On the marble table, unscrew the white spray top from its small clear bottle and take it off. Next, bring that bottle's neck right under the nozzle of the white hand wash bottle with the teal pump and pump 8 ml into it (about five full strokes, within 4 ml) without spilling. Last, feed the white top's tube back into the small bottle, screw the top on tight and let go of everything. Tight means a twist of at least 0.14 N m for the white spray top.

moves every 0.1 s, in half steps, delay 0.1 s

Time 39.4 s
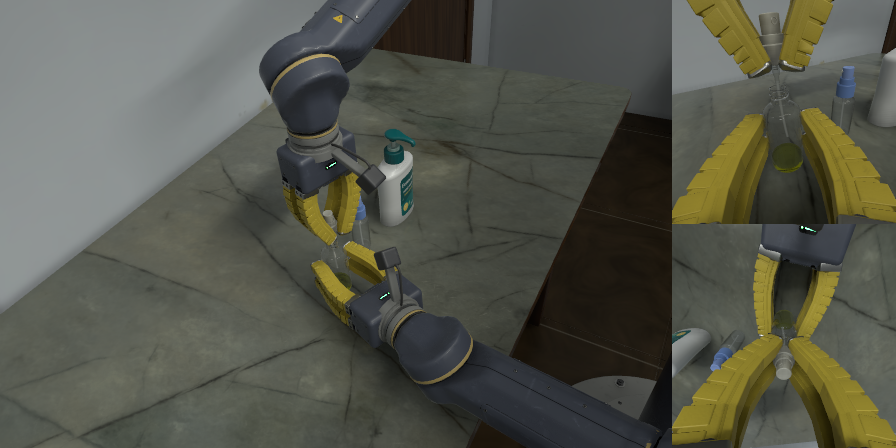C541 R483629397500600500423500436004e540546456 L482645398443507582582500557036e581624296

R500522500
R500518500
R500512500
R500506500500502500500
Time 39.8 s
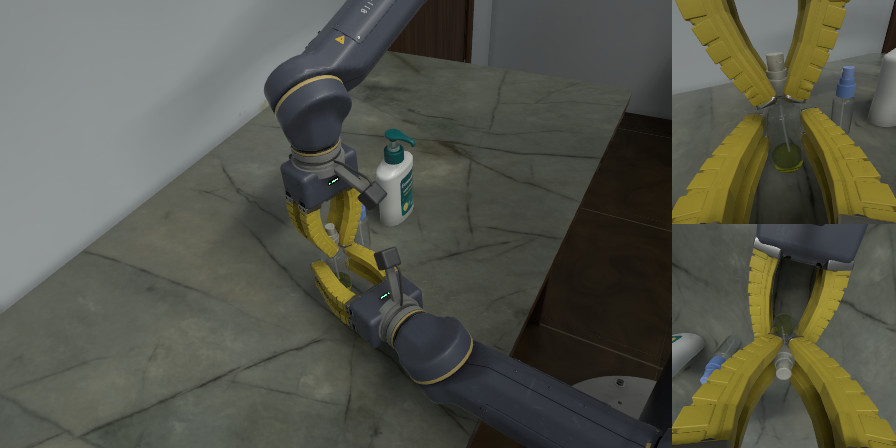C541 R483634397500600500423500436004e541548456 L482645398443507582582500557036e581624296

R500502500500516500500
R500502500500534500500
R500502500500556500500
R500502500500574500500e503516503
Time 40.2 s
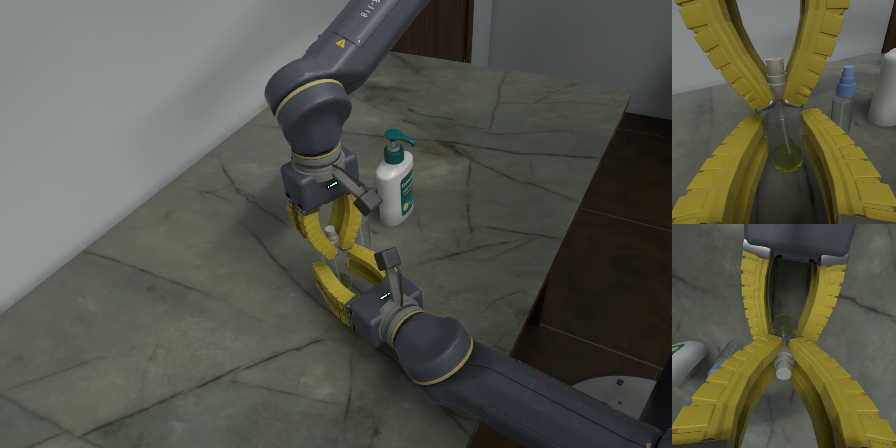C541 R483634397500600500413500451004e541549456 L482645398443507582582500557036e581624296

R500502500500590500500
R500502500500600500500 L500500500
R500502500500604500500
R500502500500606500500
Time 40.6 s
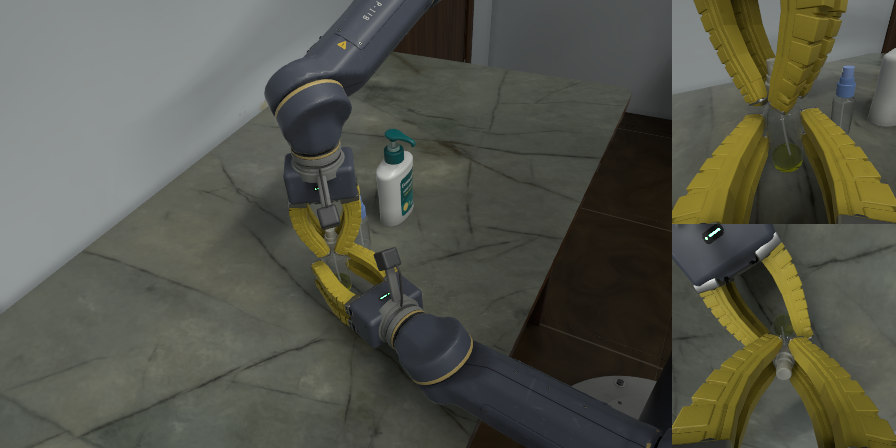C541 R483634397500600500401500517004e541552456 L482645398443507582582500557036e582624296

R500502500500606500500
R500502500500604500500
R500502500500604500500e506522502
R500502500500606500500
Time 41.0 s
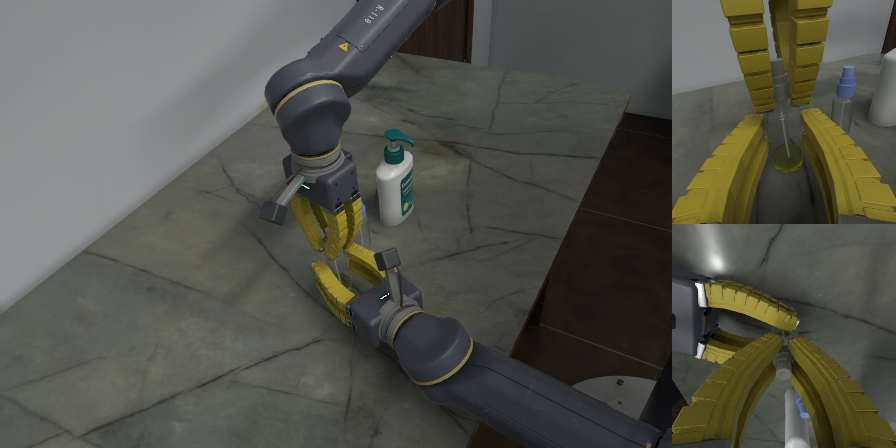C541 R483635397500600500443500582004e542555457 L482645398443507582582500557036e582624296

R500502500500606500500
R500502500502604501500
R500502500500604500500
R500502500500606500500
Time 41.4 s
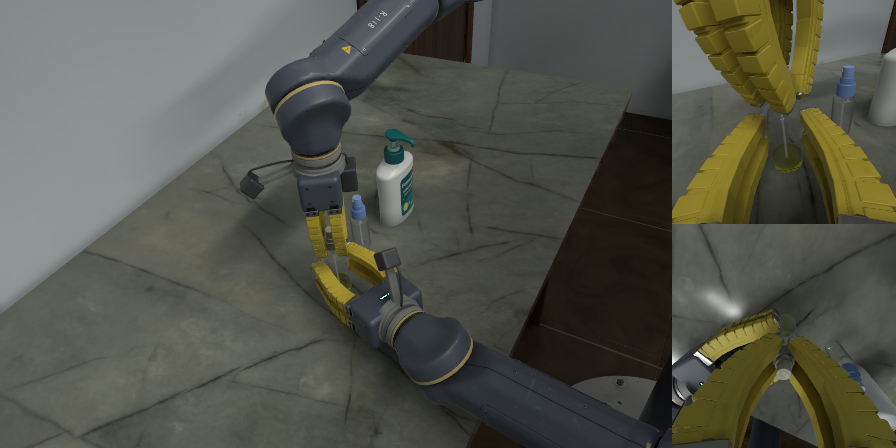C541 R483635397500600500518500598004e543559457 L482645398443507582582500557036e582624296

R502502501500606500500
R500502500500604500500e508526497
R500502500500604500500
R500502500500606500500
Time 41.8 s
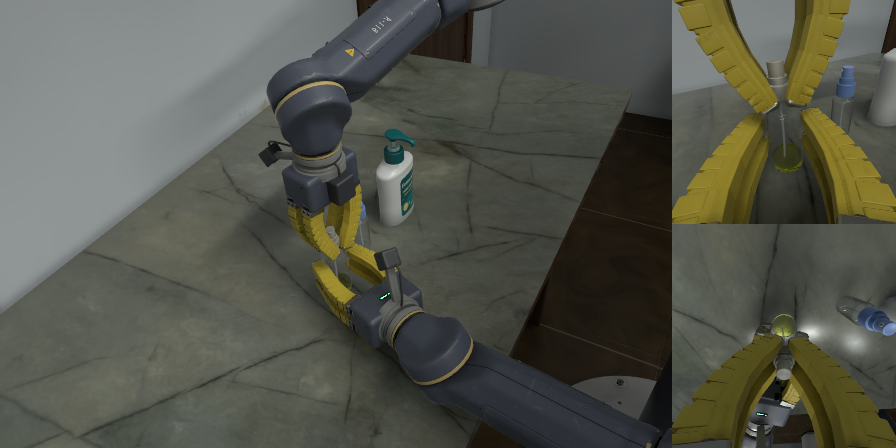C541 R483635397500600500583500556004e544564457 L482645398443507582582500557036e581624296

R500502500500604500500
R500502500500604500500
R500502500500606500500
R500502500500602500500
